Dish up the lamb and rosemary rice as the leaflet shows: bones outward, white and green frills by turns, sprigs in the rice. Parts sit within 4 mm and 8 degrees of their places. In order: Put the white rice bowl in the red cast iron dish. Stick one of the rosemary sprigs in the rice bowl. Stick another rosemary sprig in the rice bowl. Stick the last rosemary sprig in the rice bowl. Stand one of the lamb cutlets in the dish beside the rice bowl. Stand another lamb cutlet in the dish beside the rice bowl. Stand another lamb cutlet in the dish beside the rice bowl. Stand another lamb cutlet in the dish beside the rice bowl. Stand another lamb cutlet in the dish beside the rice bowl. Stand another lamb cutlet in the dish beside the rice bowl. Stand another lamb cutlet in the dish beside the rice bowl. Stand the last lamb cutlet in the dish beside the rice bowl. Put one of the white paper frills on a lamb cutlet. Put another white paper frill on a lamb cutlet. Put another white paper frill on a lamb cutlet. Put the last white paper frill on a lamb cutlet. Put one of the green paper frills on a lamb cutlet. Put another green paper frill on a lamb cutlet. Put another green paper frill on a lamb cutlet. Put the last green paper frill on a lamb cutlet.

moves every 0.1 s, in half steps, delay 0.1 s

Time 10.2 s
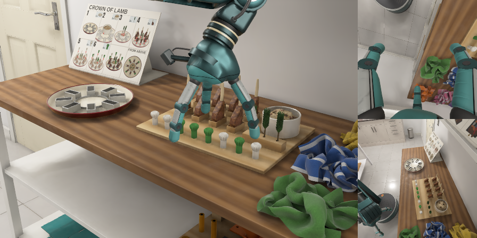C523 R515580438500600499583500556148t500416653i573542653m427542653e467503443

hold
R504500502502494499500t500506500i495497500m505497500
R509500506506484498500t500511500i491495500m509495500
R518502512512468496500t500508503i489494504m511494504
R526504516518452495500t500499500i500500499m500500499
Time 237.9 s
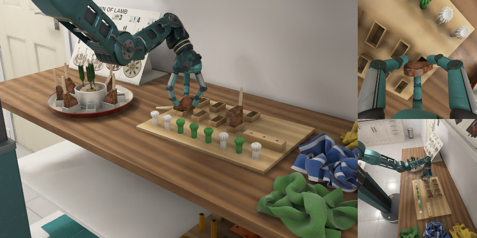C523 R506620571498598483415507552047t500468652i528516652m472516652e457567534

hold
R500498500
R500486500e499488498
R500468500e499470498
R500452500e499458498
R499448498e500456500
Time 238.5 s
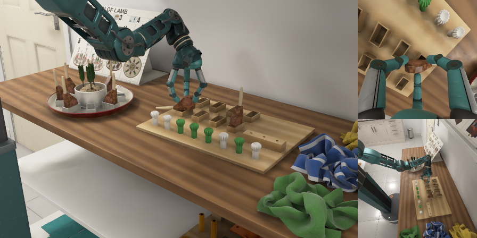C523 R506615571498598483415507552047t500468652i528516652m472516652e457564534

R499450498e500458500
R500456500e500458500
R500460500e500458500
R500468500e500458500
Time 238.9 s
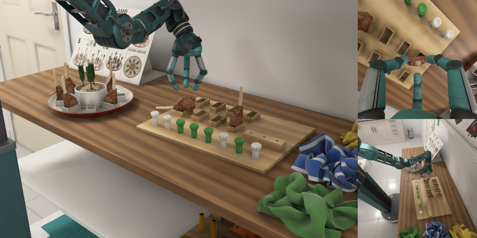C523 R506605571498598483415507552047t500468652i528516652m472516652e457555534

R500482500e499470498
R500496500
hold
hold
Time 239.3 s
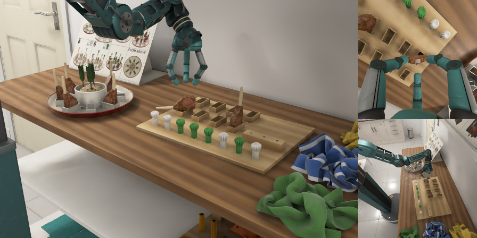C523 R506602571498598482415507552047t500468652i528516652m472516652e457549533

hold
R494502500499498492500t500502500i498499500m501499500
R484506502497494480500t500504500i496497500m504498500
R470514505494490464500t500504500
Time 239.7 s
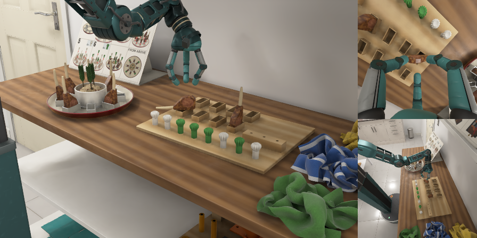C523 R505602571502598482415511551045t500469652i527516652m473516652e457550533

R462518506494484451500t500504500i496497500m504498500
R453524505498476441500t500504500i496498500m504498500
R448524503503468437500t500501500i499499500m501500500
R447526501507462440500t500504499i494497498m505497498
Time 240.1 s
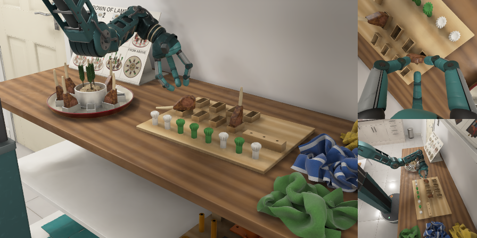C523 R498606572538591483418542539035t500475652i522513653m477513652e443559528

R452528499507460446500t500501500i499499500m501499500
R461532498507462457500t500503499i496497498m504498499
R472534500506470470500t500507498i491495496m509495497
R485536499504482483500t500500501i499500500m500500501
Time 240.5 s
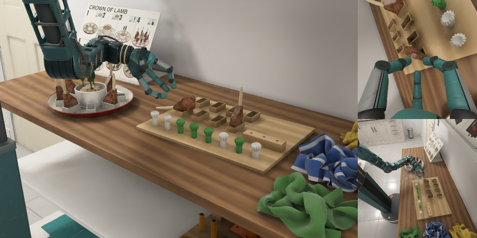C523 R490611573569572502429568521028t500477651i519511651m480511651e429570512

R494534500502492493500t500503499i496497499m504498499
R500522500t500496502i506504503m495503503
Rm496502501
R500502500
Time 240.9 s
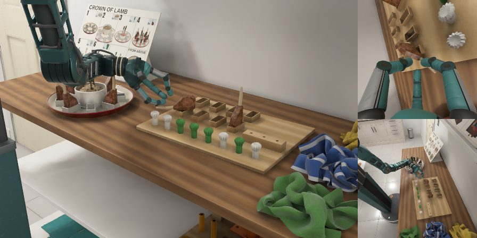C523 R488617573573568507432571518024t500478652i517510651m482510652e428571509

hold
hold
hold
R501504502
R500508504
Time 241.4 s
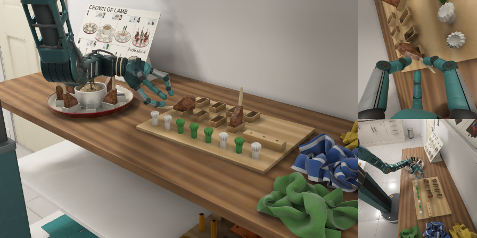C523 R488617573573568507432571518031t500476653i520512652m479512652e428571509

R498510505
R497510503
R498512501
R500512500
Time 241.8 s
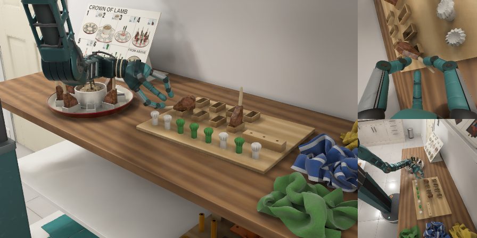C523 R488619574573568507432571518031t500476653i520512652m479512652e428570511

R500512500
R502512499
R500512500
R500512500
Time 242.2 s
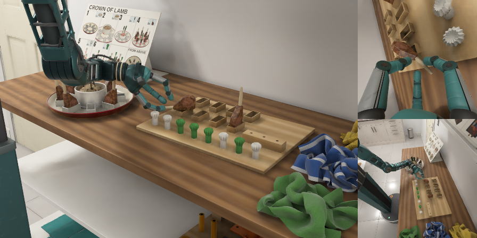C523 R488621574573568507432571518031t500476653i520512652m479512652e428570512

R500512500
R500512500
R500512500
R500512500
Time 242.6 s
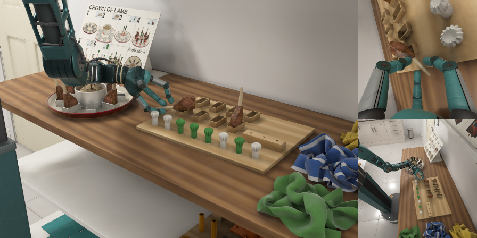C523 R488624574573568507432571518031t500476653i520512652m479512652e428569513

R500510500
R500506500
hold
hold
